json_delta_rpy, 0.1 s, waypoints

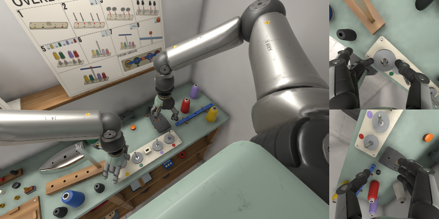R 494 -285 150, 2 -3 -100, 80 60 0, 65, tips 0 -42 145, 23 40 147, 0 40 146, -23 39 147. L 422 1 90, 11 9 -99, 61 -79 0, 49, tips 0 35 145, 23 -78 145, 0 -32 146, -23 -78 145. Base. Camera 120 -43 754, 53 -34 -78, -54 -84 0

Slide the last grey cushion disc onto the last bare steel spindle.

{"right": {"position": {"x": -0.1, "y": -0.5, "z": -0.1}, "rotation": {"roll": 0.2, "pitch": -0.1, "yaw": -0.1}, "thumb": {"thumb_x": 0.0, "thumb_y": -0.1, "thumb_z": 0.0}, "index": {"index_x": 0.0, "index_y": 1.0, "index_z": 0.2}, "middle": {"middle_x": 0.0, "middle_y": -0.1, "middle_z": 0.0}, "ring": {"ring_x": 0.0, "ring_y": 0.0, "ring_z": 0.1}}, "left": {"position": {"x": -0.9, "y": -0.4, "z": -39.5}, "rotation": {"roll": 0.4, "pitch": 0.7, "yaw": -0.1}, "grip": 0.27, "thumb": {"thumb_x": 0.0, "thumb_y": -12.2, "thumb_z": -2.8}, "index": {"index_x": 0.0, "index_y": -0.1, "index_z": -0.1}, "middle": {"middle_x": 0.0, "middle_y": 17.0, "middle_z": -4.0}, "ring": {"ring_x": 0.0, "ring_y": -0.5, "ring_z": -0.8}}, "base": {"forward": -0.3, "left": -0.6, "turn_left": 0.0}}
